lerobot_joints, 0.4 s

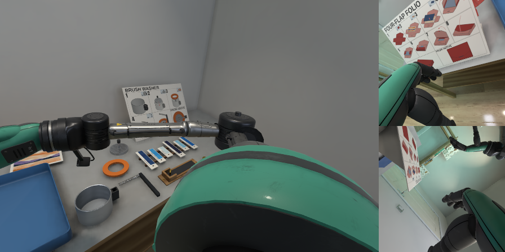R joints 52 81 -47 125 -7 11 -17, 539 -155 1102, 94 29 19, -25 95 -21, 96, tips 15 -12 123, 21 106 124, 4 106 125, -13 107 122, -28 104 102. L joints 21 27 -3 142 25 -112 25, 417 219 947, 0 0 -100, -100 0 0, 96, tips 15 12 123, 21 -106 124, 4 -106 125, -13 -107 122, -28 -104 102. Torso joints 220. Base. Head -68 24. Camera 104 -86 1300, 28 -85 -45, -92 -38 14
{"right_j1.pos": 51.9, "right_j2.pos": 80.7, "right_j3.pos": -46.9, "right_j4.pos": 125.4, "right_j5.pos": -6.8, "right_j6.pos": 11.1, "right_j7.pos": -16.8, "right_grip.pos": 100, "right_thumb_x.pos": 15.0, "right_thumb_y.pos": -12.1, "right_thumb_z.pos": 123.1, "right_index_x.pos": 21.1, "right_index_y.pos": 105.7, "right_index_z.pos": 124.2, "right_middle_x.pos": 3.9, "right_middle_y.pos": 106.4, "right_middle_z.pos": 125.3, "right_ring_x.pos": -12.6, "right_ring_y.pos": 106.7, "right_ring_z.pos": 121.6, "right_little_x.pos": -28.2, "right_little_y.pos": 104.4, "right_little_z.pos": 102.2, "left_j1.pos": 21.3, "left_j2.pos": 27.3, "left_j3.pos": -2.6, "left_j4.pos": 142.2, "left_j5.pos": 25.4, "left_j6.pos": -112.0, "left_j7.pos": 24.7, "left_grip.pos": 100, "left_thumb_x.pos": 15.0, "left_thumb_y.pos": 12.0, "left_thumb_z.pos": 123.1, "left_index_x.pos": 21.1, "left_index_y.pos": -105.7, "left_index_z.pos": 124.2, "left_middle_x.pos": 4.0, "left_middle_y.pos": -106.2, "left_middle_z.pos": 125.3, "left_ring_x.pos": -12.6, "left_ring_y.pos": -106.9, "left_ring_z.pos": 121.5, "left_little_x.pos": -28.2, "left_little_y.pos": -104.4, "left_little_z.pos": 102.2, "t1.pos": 220.2, "forward.pos": 0.0, "left.pos": 0.0, "turn_left.pos": 0.0, "pan.pos": -67.8, "tilt.pos": 23.8}

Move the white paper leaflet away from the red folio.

{"right_j1.pos": 39.0, "right_j2.pos": 69.6, "right_j3.pos": -31.9, "right_j4.pos": 128.5, "right_j5.pos": 12.0, "right_j6.pos": -20.8, "right_j7.pos": 2.7, "right_grip.pos": 100, "right_thumb_x.pos": 14.9, "right_thumb_y.pos": -12.0, "right_thumb_z.pos": 123.1, "right_index_x.pos": 21.1, "right_index_y.pos": 105.6, "right_index_z.pos": 124.3, "right_middle_x.pos": 3.9, "right_middle_y.pos": 106.3, "right_middle_z.pos": 125.3, "right_ring_x.pos": -12.6, "right_ring_y.pos": 106.7, "right_ring_z.pos": 121.6, "right_little_x.pos": -28.2, "right_little_y.pos": 104.3, "right_little_z.pos": 102.2, "left_j1.pos": 21.4, "left_j2.pos": 27.3, "left_j3.pos": -2.6, "left_j4.pos": 142.3, "left_j5.pos": 25.4, "left_j6.pos": -112.1, "left_j7.pos": 24.7, "left_grip.pos": 100, "left_thumb_x.pos": 15.0, "left_thumb_y.pos": 12.0, "left_thumb_z.pos": 123.1, "left_index_x.pos": 21.1, "left_index_y.pos": -105.7, "left_index_z.pos": 124.2, "left_middle_x.pos": 4.0, "left_middle_y.pos": -106.2, "left_middle_z.pos": 125.3, "left_ring_x.pos": -12.6, "left_ring_y.pos": -106.9, "left_ring_z.pos": 121.5, "left_little_x.pos": -28.2, "left_little_y.pos": -104.4, "left_little_z.pos": 102.2, "t1.pos": 219.6, "forward.pos": 0.0, "left.pos": 0.0, "turn_left.pos": 0.0, "pan.pos": -67.8, "tilt.pos": 23.8}
